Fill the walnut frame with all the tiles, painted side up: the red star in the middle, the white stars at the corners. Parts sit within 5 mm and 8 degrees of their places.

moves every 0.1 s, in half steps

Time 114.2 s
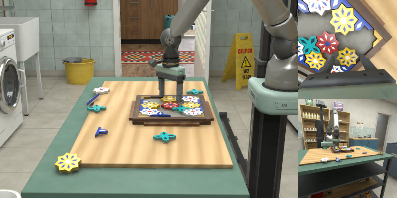C518 R522625625500600500432500573081e579497617

hold
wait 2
R498492502
R491484505500502500500
R471480516500508502500
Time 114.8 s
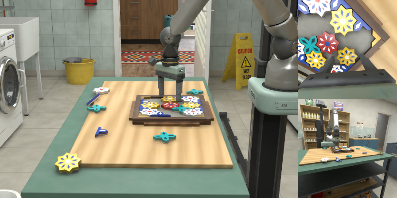C518 R521624625500600500432500573081e580496617

R449484531499514504505
R427490546497518504500
R412494554497518504500
R405500557499516506500
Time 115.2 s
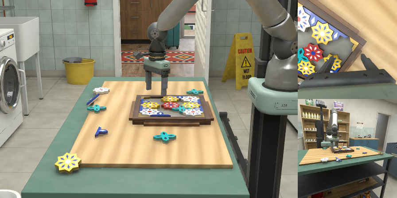C518 R508621633498600499440499580086e573501620

R405500557499516506500
R403500557497516506500
R403500557497516506500
R405500557497516506500
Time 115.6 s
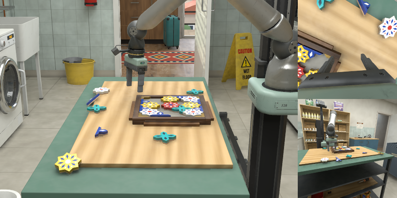C518 R484621648494600498452499588086e560512626

R405500557497516506500
R403502559497518504500
R405502557497518504500
R414504553499516506500
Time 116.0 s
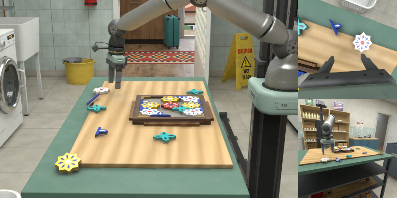C518 R465621659491600497463499593086e548529635

R425508544499516506500
R447514531497514506500
R467518520497510506500
R482512510499506504500
